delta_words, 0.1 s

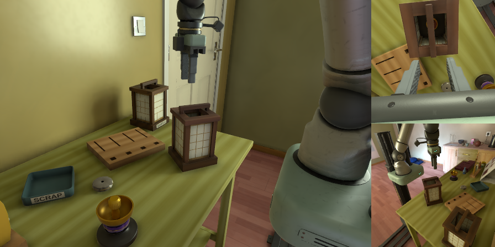R 13 151 694, 0 100 0, 41 -1 -91, 40. Base. Camera 442, 2 40 92, 100 -4 0

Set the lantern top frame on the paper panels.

done
